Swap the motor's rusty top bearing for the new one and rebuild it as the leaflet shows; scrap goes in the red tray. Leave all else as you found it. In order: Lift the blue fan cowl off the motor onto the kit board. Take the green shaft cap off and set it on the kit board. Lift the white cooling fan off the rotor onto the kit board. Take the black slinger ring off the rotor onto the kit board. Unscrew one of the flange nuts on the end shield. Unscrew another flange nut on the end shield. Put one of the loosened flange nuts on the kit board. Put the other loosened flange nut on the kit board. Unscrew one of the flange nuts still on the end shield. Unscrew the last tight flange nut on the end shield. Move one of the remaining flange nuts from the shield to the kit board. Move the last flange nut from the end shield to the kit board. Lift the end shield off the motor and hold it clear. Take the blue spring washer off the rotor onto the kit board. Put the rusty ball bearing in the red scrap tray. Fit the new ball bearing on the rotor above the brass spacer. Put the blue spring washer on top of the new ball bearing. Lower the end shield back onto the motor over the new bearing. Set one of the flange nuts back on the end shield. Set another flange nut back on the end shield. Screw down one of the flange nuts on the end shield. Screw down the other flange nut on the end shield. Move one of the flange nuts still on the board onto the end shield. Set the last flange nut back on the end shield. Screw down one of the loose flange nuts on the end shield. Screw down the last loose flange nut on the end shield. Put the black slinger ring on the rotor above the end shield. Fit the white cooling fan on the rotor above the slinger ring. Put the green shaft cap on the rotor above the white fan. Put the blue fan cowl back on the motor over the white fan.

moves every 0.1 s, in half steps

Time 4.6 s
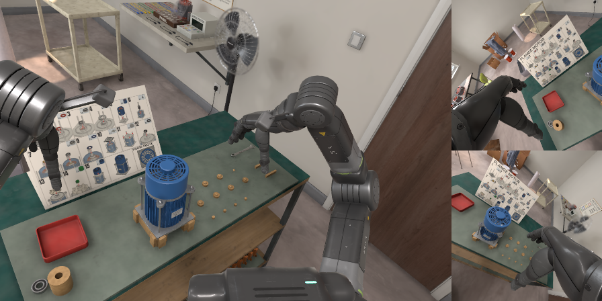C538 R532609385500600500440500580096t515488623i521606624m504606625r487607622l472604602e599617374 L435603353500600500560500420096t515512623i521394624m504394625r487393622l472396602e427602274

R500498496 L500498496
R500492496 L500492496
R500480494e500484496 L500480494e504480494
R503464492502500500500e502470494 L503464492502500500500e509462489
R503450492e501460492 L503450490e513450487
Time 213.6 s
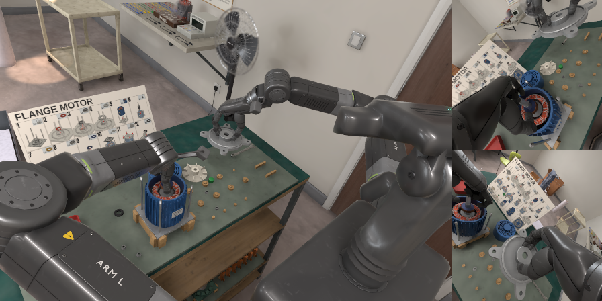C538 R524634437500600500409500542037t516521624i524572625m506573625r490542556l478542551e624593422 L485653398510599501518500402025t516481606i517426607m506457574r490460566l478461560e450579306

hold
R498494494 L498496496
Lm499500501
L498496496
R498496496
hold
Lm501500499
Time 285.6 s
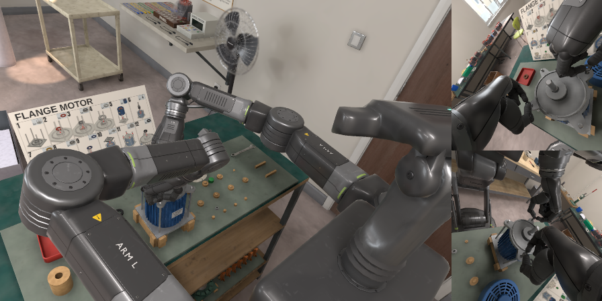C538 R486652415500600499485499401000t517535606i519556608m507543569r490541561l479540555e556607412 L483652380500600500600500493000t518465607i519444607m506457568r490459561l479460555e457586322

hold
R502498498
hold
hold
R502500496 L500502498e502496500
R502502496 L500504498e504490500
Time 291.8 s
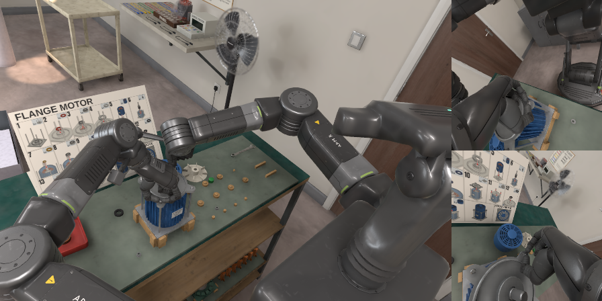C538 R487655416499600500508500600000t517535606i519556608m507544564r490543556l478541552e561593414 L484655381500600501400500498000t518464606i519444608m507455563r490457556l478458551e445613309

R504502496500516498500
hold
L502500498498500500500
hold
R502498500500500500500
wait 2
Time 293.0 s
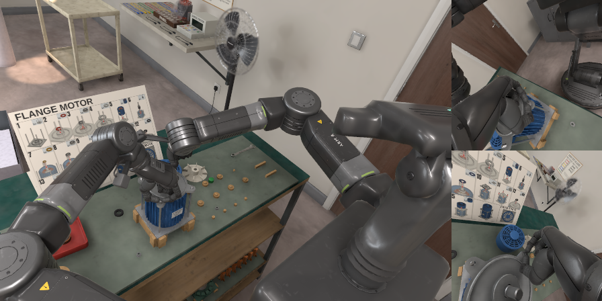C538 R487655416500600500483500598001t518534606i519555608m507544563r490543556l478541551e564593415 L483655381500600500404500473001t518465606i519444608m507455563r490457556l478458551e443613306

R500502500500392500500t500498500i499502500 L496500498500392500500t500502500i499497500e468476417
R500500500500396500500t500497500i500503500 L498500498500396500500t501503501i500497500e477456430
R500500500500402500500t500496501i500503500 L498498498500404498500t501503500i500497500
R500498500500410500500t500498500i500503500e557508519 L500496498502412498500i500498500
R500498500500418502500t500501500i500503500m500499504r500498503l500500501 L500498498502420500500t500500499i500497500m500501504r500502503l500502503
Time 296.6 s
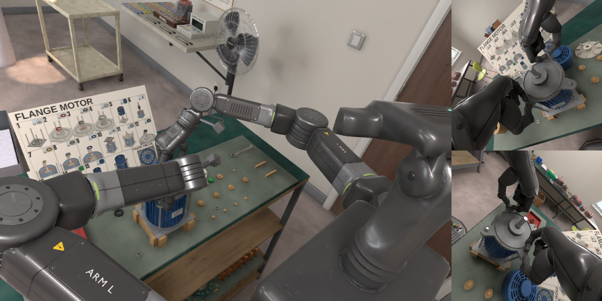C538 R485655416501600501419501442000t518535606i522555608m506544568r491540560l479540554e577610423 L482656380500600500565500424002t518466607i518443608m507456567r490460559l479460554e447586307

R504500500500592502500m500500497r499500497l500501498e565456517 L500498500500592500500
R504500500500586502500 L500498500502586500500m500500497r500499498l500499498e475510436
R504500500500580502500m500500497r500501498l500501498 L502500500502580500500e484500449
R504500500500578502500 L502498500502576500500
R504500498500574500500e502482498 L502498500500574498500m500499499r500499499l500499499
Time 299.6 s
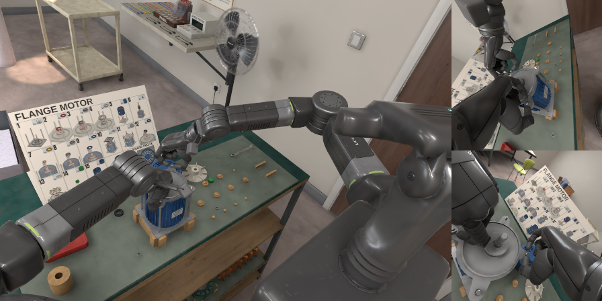C538 R486656416501600501403501525006t518532606i520562608m506543571r490541561l479539555e586596424 L482656381500600500483500401006t517468606i521438608m506456572r490459562l478461555e438602289

R498496500500422502500i498500500m500500504r500500502 L500500496500422500500i499501501
R500498500500422500500i498500500r500500502 L500500498500422500500i498501500m500500501r500500502l501500502
R498496500500418500500r500501503l500500502e482560501 L502498498500418500500e516488551
R498498498500416500500m500500501r500500502 L502498498500416500500i499499500
R500500496500412500500r500500502 L502498498500412502500l500500501
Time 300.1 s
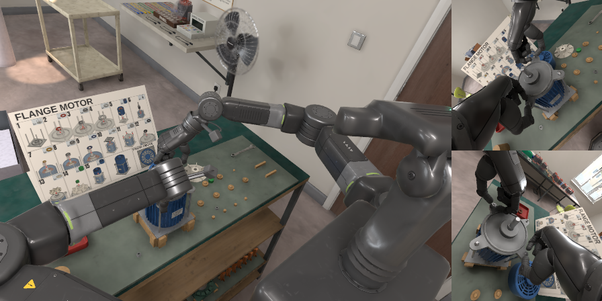C538 R485656416501600500410501456005t518532606i518562608m506543574r490541564l478539559e584608425 L482656380501600500552500415006t517468606i519439608m506456573r490460565l479461558e441599298

R500498496500402500500 L502498496498402500500l500500501e539488587
R500498494500392500500r500499501 L504498494498392500500t501500500m500500501r500500501l500500501
R500498494500388500500r500499501 L504498494498388500500e559470593
R501496492500396500500 L504498494498396502500e566444581
R501496492500432500500 L502496496498432502500l500500501e548448550
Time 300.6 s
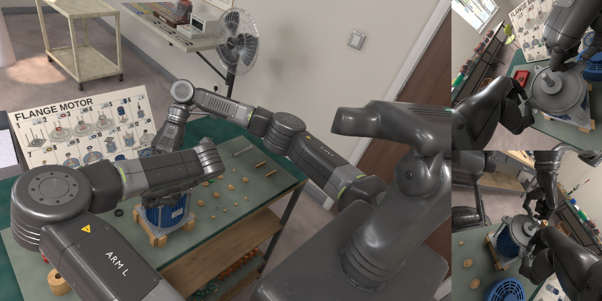C538 R485656415499600499479499402005t518532606i518562608m506543574r490540566l478539559e560612415 L483656380500600500599500488006t518468606i519438608m506456574r490460566l479461559e453592320

R502498494502472498500 Li499500500
hold
L502498498500500500500
R502498500
hold
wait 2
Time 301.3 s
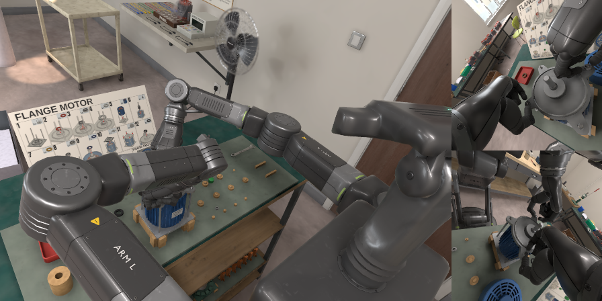C538 R485656415500600500485500401005t518532606i518562608m506543574r490540566l478539559e555611412 L483656380500600500600500493006t518468606i518438608m506456574r490460566l479461560e456590322

R502500500
hold
Ri500499500
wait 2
Rt500505500i501495500 Lt500495500i501505500
hold
Ri501495500 Li501505500
Rt500498500i500499500 Lt500502500i500505500
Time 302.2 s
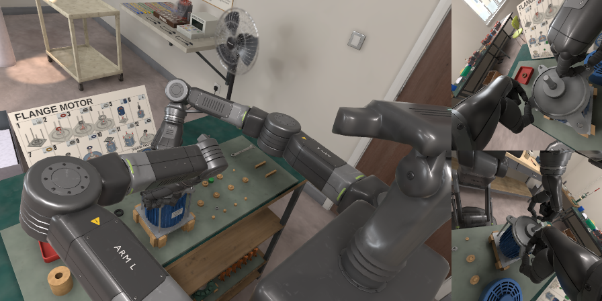C538 R485656416500600500485500401001t518535607i519559608m506543574r490540566l478539559e555611412 L483656380500600500600500493002t517466607i519442608m506456574r490460566l479461560e456590322

Rt500502498i500496498m500500499r500500499 Lt500500499i500502499
Rt501506495i501492495m500500497r500500497l501500497 Lt501496497i501505497m500500498r500500498l500499498
Rt501510495i502490494 Lt501490495i502508495m500500497r500500497l501500497
Rm500500497r500500497 Lt501489494i502509494m500500497l501499497
R502498500500522502500t501511495i502489494m500500497r500500497l501500498 L502498498500520500500t501488494i502511494m500500497r500500497l501499497
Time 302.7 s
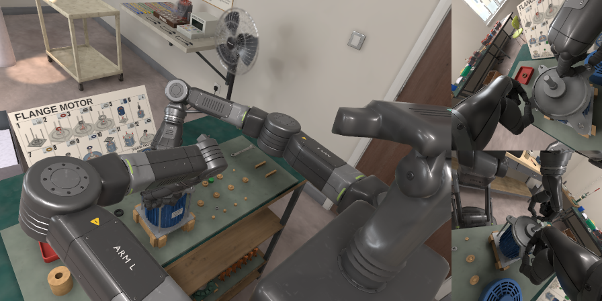C538 R485656416500600500485500401001t518535606i519558608m506543571r490540563l479539556e555611412 L483656380500600500600500493002t518466607i519443608m506456571r490460563l479461557e456590322

R502498500500560502500m500500497l501500498 L500498500500560500500m500500497r500500497
R504498500500592502500m500500497r500500497l500500498e606508556 L500498502500592500500m500500497l500500498e459490433
R504498500500606500500m500500497r500500497l500500498 L500498502500604500500m500500497r500500497l500500498
R504498500498608500500e603476538 L500498502502606500500
R502498500498600502500m500500497r500501498l500501498 L500498500502600500500t502488494m500500497r500499497l500499498
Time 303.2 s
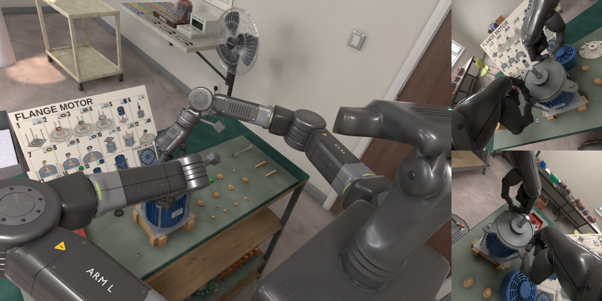C538 R486656416501600501422501438001t518535606i518558608m506543567r490540559l479539553e578610423 L482656380500600500569500428001t517466607i523444608m506456567r490460559l479460554e446589306

R504498500500590502500 L500498500502590500500
R504498500500584502500e540452507 L500498500502584500500i498511493m500500497r500499498l500499498e477510436
R502498498500580502500m500501498r499501499l500501499 L502498500502580500500e488494451
R504498498500578500500 L502498500500578500500
R504498498500576500500e496486498 L504498500500576498500t504488494i494510493m500499499r499499499l500499499
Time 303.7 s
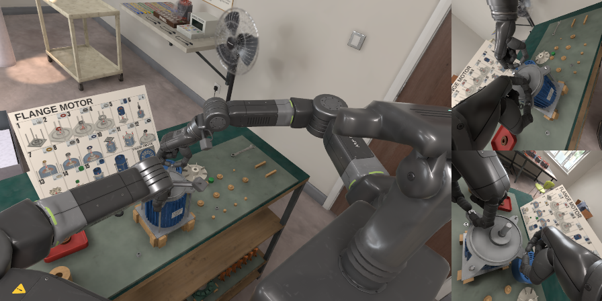C538 R486656417500600501400500507001t518535607i518558608m506544563r490541557l478541552e588598425 L482656381500600500501500400000t516465607i527446608m506456564r490459557l478459551e441590291

R502498498500576500500m500501499r500501499l500501499 L502498500502574498500
R502498498498576500500 L502498500502574500500
R502498498500574500500 L502498502502572500500e491566509
R502498498500576498500 L502500502500576500500e492596519
R502500498498588498500 L502500500500588500500t504488493r500499499e503614542
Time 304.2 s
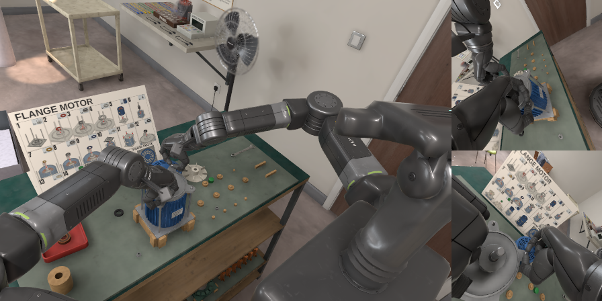C538 R487656417500600500426500567001t518535607i518558608m506545562r490542556l478542551e581596423 L483656381500600501440501420001t518466607i523444609m506455563r490458556l478458551e438602291

R502500498498602500500 L502500500498602500500e517598564
R502500498500612500500 L504500498498612500500
R502500496500616500500e405504454 L504500498498618502500
R502498496500584498500 L504500498500586500500
R502498498498540498500 L502500498498540500500
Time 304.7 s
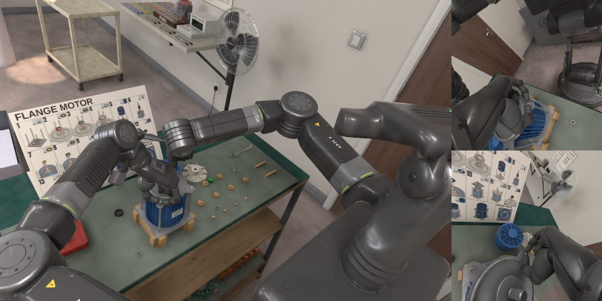C538 R487656416499600499506501600002t517534607i518557608m506545562r490542556l478542551e561596414 L484656381501600501400501497001t519466607i523444609m506455563r490457556l478458551e445615310

hold
hold
R502498500500492500500t501510495i502491495r500501499 L500500498498494502500t503490495
R500498500500478500500t501504498i501496498 L500500498500478500500t501496498i498505497
R500500502500442500500t500499500i500501500r500499500e540490521 L498500498500440500500t500501500i500499500
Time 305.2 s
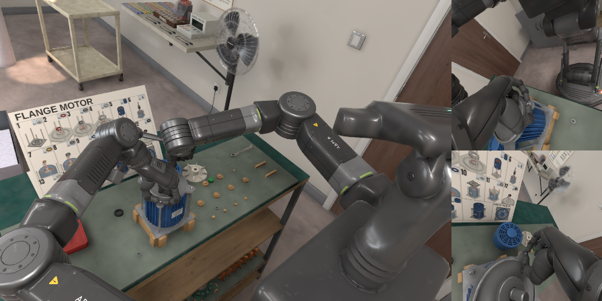C538 R487656416500600499503501600002t517534607i519557608m506545562r490543556l478542551e562596414 L484656381501600500400501495001t519466607i522444609m506455563r490457556l478458551e445616309

R498500502500406498500r500499501 L496500498500404500500
R500498502500392500500t500498500i500503500 L496498498500392498500t500502500i501498500e467482413
R502498500500396500500t500497501i500503500 L498498498502398498500t500503500i501498500e476466426
R502498500500402502500 L500498498502404498500t500503500i500495500m500501502r500501502l500501501
R500498500500412502500t499498500i499502500m500500501l500500501e557508519 L502498498500412498500t500501500i500495500e489460459
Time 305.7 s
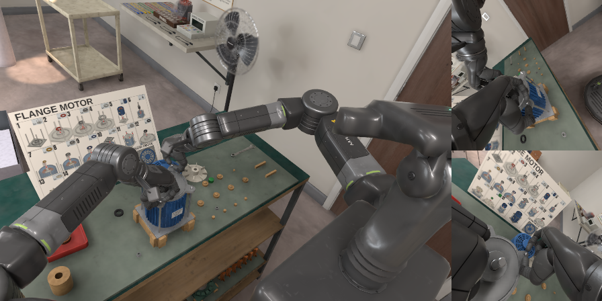C538 R487656416501600500427501568007t517531607i519560608m506545562r490542557l478542551e580596422 L482656381500600501439501421006t519469607i523440609m506456563r490457556l478458551e438610291

R500500500500416502500t500501499i499502500m500499505r500500503l500499501 L502498496500416498500i498497500m500501504r500500503l501501503
R498496498500418502500m500499506r500499504l501498505e533510509 L500496496500420500500t499499500m500500505r500500503l501501504e502462496
R498498498500418502500m500500506r500499507l500499503 L500498496500420500500i497499500m500500504
R498498500500420504500m500500506l501498506 L500498498500418500500i499499500
R500498500498420502500m500500502r500500504 L500500498500418500500i499499500r500501501
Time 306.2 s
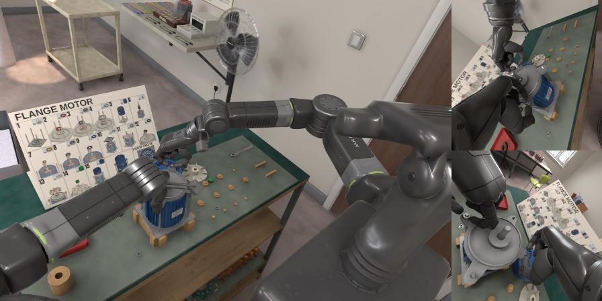C538 R486656416500600501400500502007t517532606i518562608m506544570r490540563l478540555e587600425 L482656380501600501506501400006t518468607i520438608m506456569r490458560l478460555e438603290

R500498498498420502500m500500502r500500502l501499504e484534499 L502498498500418502500
R498498496498418502500m500500502r500500502 L502498498498418502500
R498498498500412502500m500499503 L502498498498412500500
R500502496500400502500m500500502 L502502496498402500500i499500500m500500502r500500502l500500501e539496587
R500496494500392502500m500500502 L504500494498394500500i499501500m500500503l500501502e549490596
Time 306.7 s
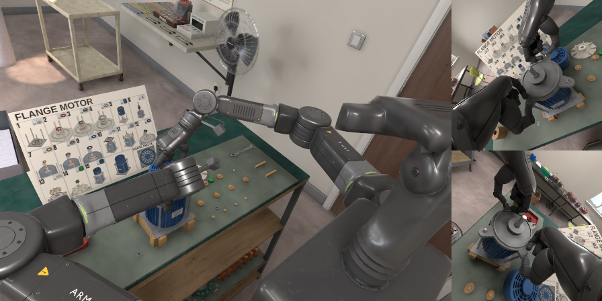C538 R485656416499600499426499432006t517532606i518562608m506543573r490540566l479539559e577610423 L482656380500600501574501433006t518468607i520437608m506457569r490459561l478460555e444601307

R501496492500392500500 L504498494496392500500m500500504r500500502l501501503e557462591
R503496492500400500500 L504496494496398500500r500500502e562434577
R503498492500434500500 L502496494498434500500r500500502e546444548
R502498494 Ll500500501
Ri500501500 Lr500501501
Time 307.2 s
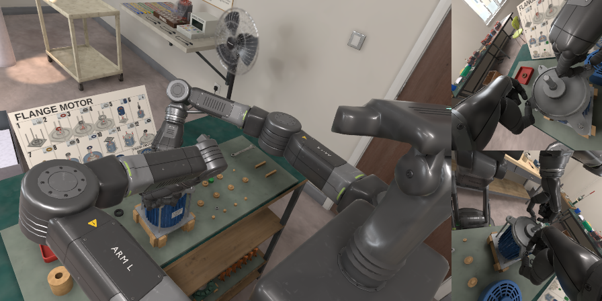C538 R485656415499600497485497401005t517532606i518561607m506544574r490540566l479539559e556610412 L483656380500600501600500493006t518468607i519438608m506457573r490459564l479461558e455591322

hold
Lr500501501
Rt500505500i500496501 Lt500495500i500505500m500500501r500500501l500500501
L502498498500498500500
Ri500496501 Li500506500
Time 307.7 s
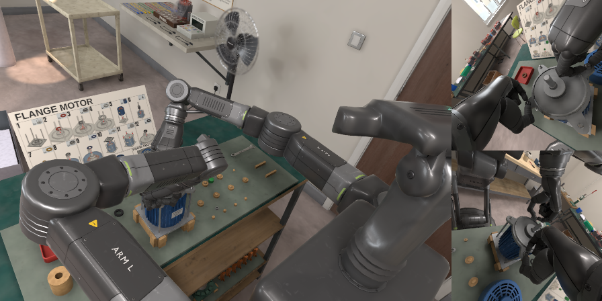C538 R485656415500600498485498401002t517534607i518558608m506544574r490540566l479539559e556610412 L483656379500600500600500493002t518466607i519442608m506457574r490460566l478461560e455591322

Rt501498500i501495500 Lt500502499i500506499
Rt501500498i501497498 Lt500500498i500503498
Rt501505496i501494496m500500497r500500498l500500498 Lt500495496i501506495m500500498r500500498l501500498
Rt501511494i502492494r500500497 Lt501490495i502509494m500500497r500500497
Ri502491494m500500497l501500497 Lt501489494i502509494m500500497l501500497
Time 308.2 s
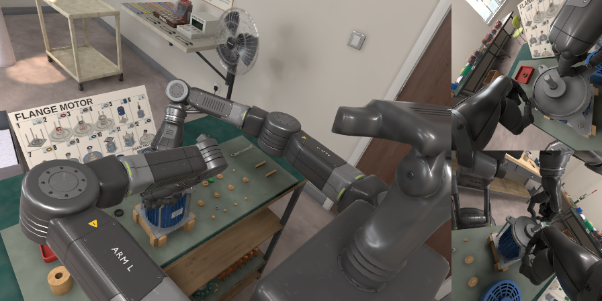C538 R485656415500600498485498401002t518534606i519557608m507544572r490540564l479539558e556610412 L483656379500600500600500494001t518466606i518443608m506457572r490460564l479461558e455591322

R502498500502522500500t501512494i502489494m500500497r500500497 L500498500500522500500t501488494i502511494m500500497r500500497e497474486
R502498500502560500500m500500497r500500497l501501497 L500498502500562502500m500500497r500500497l501500497e483460461
R504498502502592500500m500500497e608502559 L500498502502592502500m500500497e461484435
R504498502500606500500m500500497r500500497l500500498 L500498502502604502500m500500497r500500497l500500498
R502498502500606502500m500500497l500500498e601472538 L500498502502606502500m500500497l500500498
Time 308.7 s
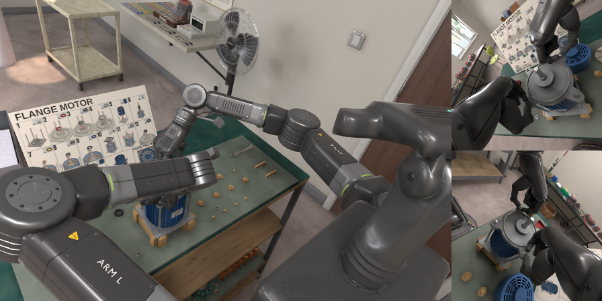C538 R485656416500600500435500424001t516534607i519557608m507544568r490540560l479540554e573610421 L482656380500600501582501442001t517466606i518443608m506456568r490460560l479461555e449588311

R502498502500600502500m500500497r500501497l500500498 L500498502502600502500
R504498500500590502500 L502498502502590500500m500500497r500499498l500499498
R504498500500582500500m500500497r500501498l500501499e536442503 L502498500502582500500
R504498498500578500500 L502498500502578500500
R504498498500576500500m500501498r499501498l500501499 L504500500500576500500t502490495m500499498r500499498l500499499
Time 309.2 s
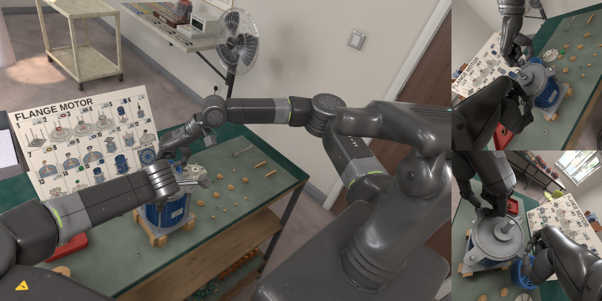C538 R486656417500600500400500492001t516534607i519556608m507544564r490541557l479541552e587597424 L482656381499600502516502401000t517465606i518443609m506456564r490459558l479460552e441591292

R504498498500574500500e492472493 L504500500500572500500e492504473
R504498498500574498500e482502497 L504498500500572500500
R504498498500572498500 L504498500502572500500m500499500r499498499l500499499
R504498498500572498500 L504498500502572500500e492558505
R502498496500574498500 L504498500502572500500e493586513
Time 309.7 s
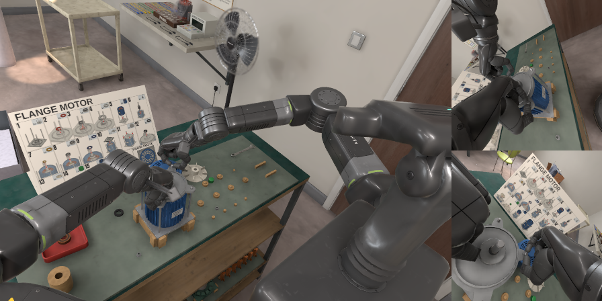C538 R486656417501600499416501554001t516534607i519556608m507545563r490542556l478541551e583593423 L483656381501600502454502411001t517465606i518444609m506455563r490457556l478458551e439597289

R502498496500584498500 L504498498500584500500e499604532
R504498496498596498500 L506500498498598502500e514598557
R502500496498608498500 L506500498498610502500
R502498496500618498500t504512494r500501500l500501500 L506500496500618502500
R502498494502598498500 L506500496500598502500i503512492
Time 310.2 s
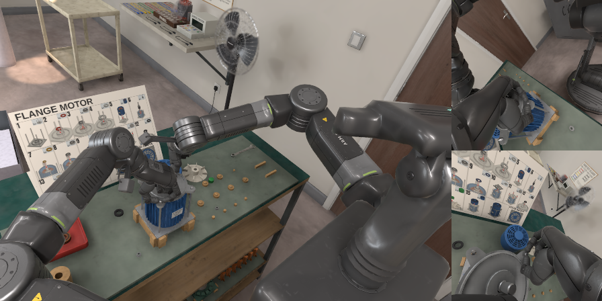C538 R487656416500600497487503599002t516534607i519556608m507545563r490542556l478541551e565592416 L484656381501600500403501478001t517465606i518444609m506455563r490457556l478458551e443615305

R502498496502554498500 L504500496500554502500
hold
R500498498500502500500
hold
L502498498500500500500
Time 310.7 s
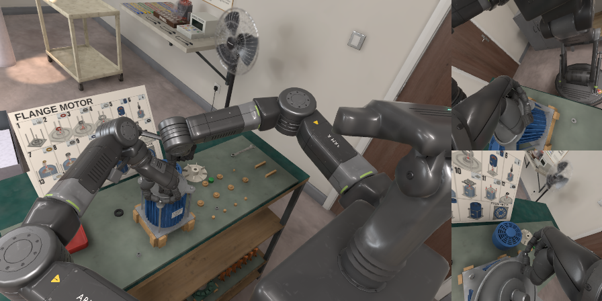C538 R487656416499600498510502599001t516534607i519556608m507545563r490543556l478542551e560593413 L484656381501600500400501502001t517465606i518444609m506455563r490457556l478458551e446616311

hold
hold
hold
L502498498500500500500
hold
hold
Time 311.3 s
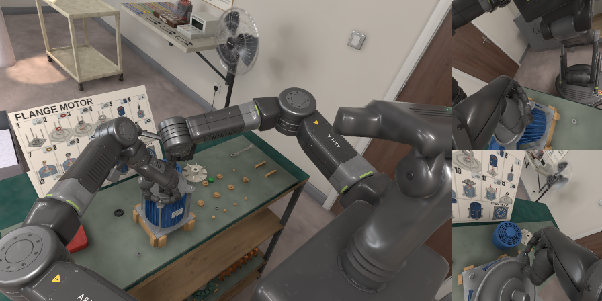C538 R487656416500600498510502599001t516534607i519556608m507545563r490543556l478542551e560593413 L484656381503600500400503502001t517465606i518444609m506455563r490457556l478458551e446616311

hold
R500498498500498500500 L502498498500498502500t502490496i502511492
R498498498500492500500t502506497i501495497 L500498498500490504500t501495498i501505496
R498498500500478500500t500499500i500500501 L500500496500476504500t501500500i498500500
R498498500498440498500i500501500 L496500496500438502500t501501500i495497501
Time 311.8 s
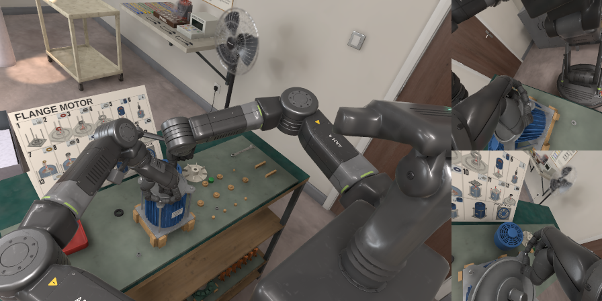C538 R487656416500600498499502600002t516533607i519556609m507545563r490543556l478542551e561593414 L484656381502600500400501491001t517466606i520445608m506455563r490457556l478458551e445616309

R498500502500404498500t500498500i500502500e569496536 L494502498502402500500t501502500i499497501
R500498500500392500500t500497500i500503499 L496500498502390498500t500504501i499496500
R500496500502396502500t500496501i500503500 L498498498502396498500t500504500i499496500e474468422
R500498500502402502500t500499500i499504500m500499503r500499502l500499501 L498498500502402498500t500501500i499497501
R500498502502410502500t501501500m500499506r500499504l501498505e557508519 L500498500502410500500i499498500m500500501r500501501l500500501
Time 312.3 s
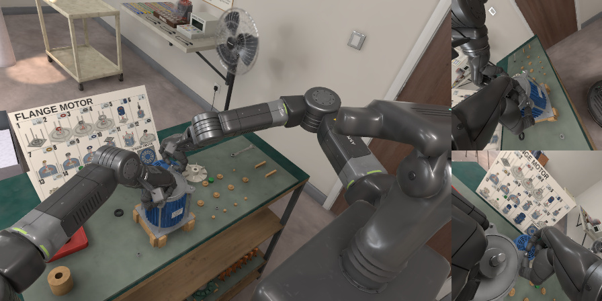C538 R486656416502600500422502562008t516530607i518561608m507544564r490542557l478541552e579594422 L483656381502600502445502416007t517469606i518440608m506455563r490457556l478458551e438611291

R500500500500414502500t501502499m500500507r500499503l500499503 L502498496502416500500t500498500i499498500m500501505r500502504l500502503
R498498500500418504500t501502499m500500506r500499506l501499505e535514511 L500498496502418500500e498498494
R498498500500420504500m500500506r500499505l501499504 L500498498502418500500m500501504r500501503l501502502
R500498500500422504500r500499505l501499504 L500498498500420500500i500498501l501500502
R500496500500420504500r500500502l500500502 L500498498500420500500r500500501
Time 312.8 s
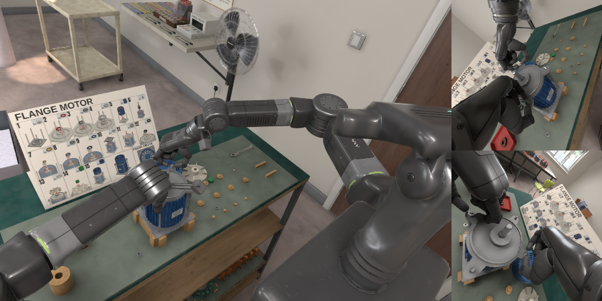C538 R486656416500600500400500495006t517532606i518562608m507544574r490540565l479539559e587599425 L482656380500600503514503401006t517468606i518438608m506456568r490459560l478460554e438609290

R500498498500418504500r500500502l500500501e484570503 L502498498500418500500
R500498498500416502500 L502500498498416502500
R500500498498410502500 L502500498496410500500i499498501
R500498496498400502500 L502498496496398500500e542486598
R500500494498394502500 L504498494496394498500i500501500m500500502r500500502l500501501e551450596
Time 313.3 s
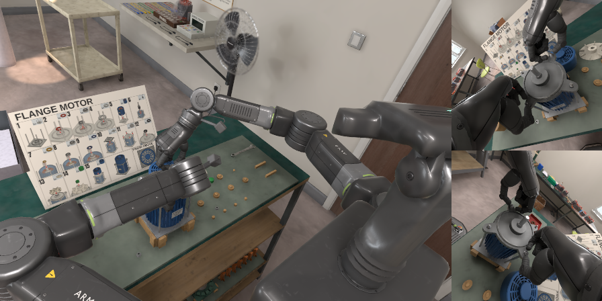C538 R486656416499600498435497424005t517532606i518562608m507544574r490540566l479539559e577612423 L483656380500600502582501442007t517468606i517436609m506456568r490459561l478460555e444609308

R500498494500396502500 L504498494496398500500m500500503l500500502e557420587
R501498492502404500500 L502498494496404498500i500502499m500500504r500500502l500500502e559414571
R501496492502436498500 L502496494498434500500i500501499m500500502r500500502e543444545
R502496494502472498500 L500494496498472500500m500500502r500500502l500500502
Lm500500502r500500502
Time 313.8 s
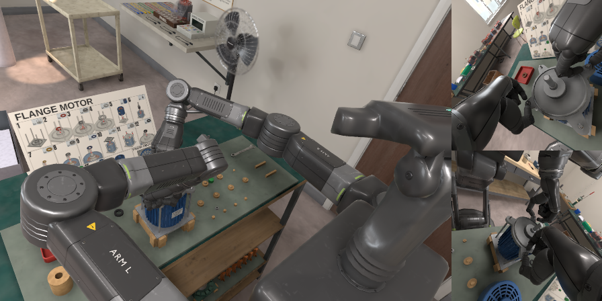C538 R485656415499600496485496401005t517532606i518561608m507544574r490540566l479539559e555611412 L483656379500600500600500494006t517468606i518438608m506456572r490459564l478460558e455594322

Lr500500502
Ll501501501
Lr500501501
Rt500502500i500498500 Lt500498500i500502500m500500501
Rt500504500i500495500 Lt500495500i500505500
Rt500504500
Rt500499500i500495500 Lt501501500i501505500
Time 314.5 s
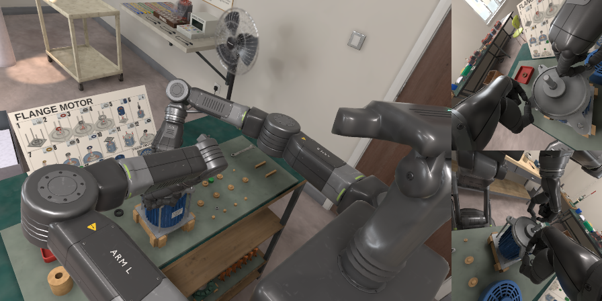C538 R486656416500600497485497401001t517535606i518558608m507544574r490540566l479539559e555611411 L483656380500600500600500494001t517465607i518442608m507457574r490460566l479461559e455594322

Ri500497500 Li501505500
Rt501502499i501497498r500500499 Lt501500499i501502499
Rt501503498i501497498m500500498r500500498l500500498 Lt500494497i501505497m500500498r500500498l500500498
Rt501505498i501497498m500500497r500500497 Lt500490495i501508494m500500497r500500497
R502498498500504500500m500500497r500500497l500500498 L502498498500504500500t501489494i502509494m500500497l501500497
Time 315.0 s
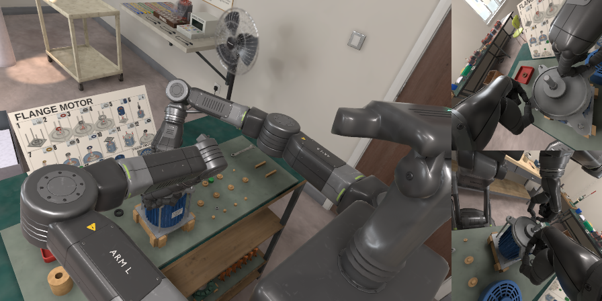C538 R485656415500600497485497401001t518535605i519557607m507544572r490540564l478539558e555611411 L483656380500600500600500494001t518466606i519444608m507456573r490460564l478461558e455594322

R502500500500536500500m500500498l501500498 L502498500502536502500t501488494i502511494m500500497r500500497l501499497e494466479
R502500502500572500500m500500498 L500498500502572504500m500500497r500500497
R504500502500596502500t500503499r500501499e614508559 L500498502502594504500i501511493m500500497l501499498
R502500502502604500500t500503499i500496498r500501499l500501499 L500498500502604502500m500500497r500500497l500500498
R502500500502604500500e600470534 L500498500502604502500
